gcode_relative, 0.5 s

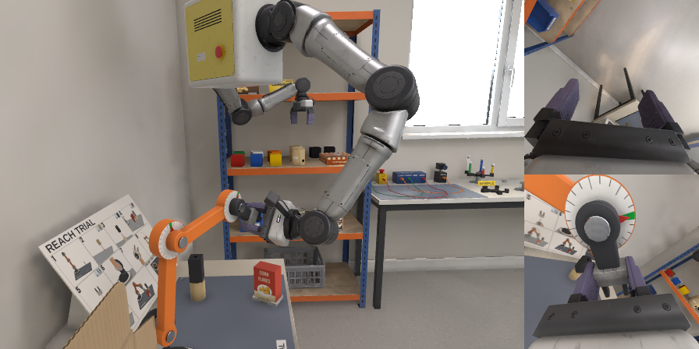R -195 -318 270, -34 94 -1, 59 22 78, 41. L 542 187 454, 0 0 -100, 0 -100 0, 94. Base. Camera -658 -904 536, 64 74 -21, 76 -65 -2

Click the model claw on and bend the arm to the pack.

T1 G91 G1 X31.2 Y11.7 Z-70.7 A-4.9 B13.9 C-1.0 S30.8
